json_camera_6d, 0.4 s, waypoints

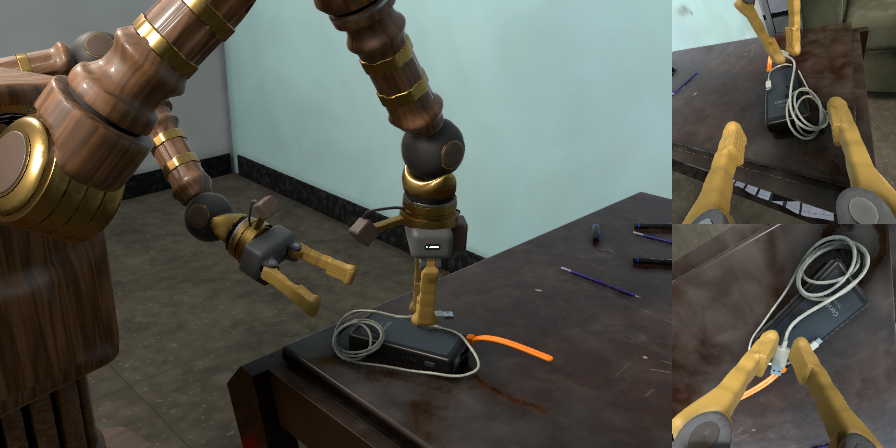R 110 106 903, -1 93 38, 0 -38 93, 14. L -10 87 986, 83 47 -29, -48 34 -81, 88. Camera 518, -3 -93 -37
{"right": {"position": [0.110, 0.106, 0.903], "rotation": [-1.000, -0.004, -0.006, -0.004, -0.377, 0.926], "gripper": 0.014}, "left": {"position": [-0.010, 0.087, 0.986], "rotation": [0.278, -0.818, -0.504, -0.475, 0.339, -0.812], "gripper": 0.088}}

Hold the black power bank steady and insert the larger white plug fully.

{"right": {"position": [0.142, 0.108, 0.882], "rotation": [-0.798, 0.213, -0.563, -0.602, -0.279, 0.748], "gripper": 0.000}, "left": {"position": [-0.010, 0.087, 0.986], "rotation": [0.278, -0.818, -0.504, -0.475, 0.339, -0.812], "gripper": 0.088}}
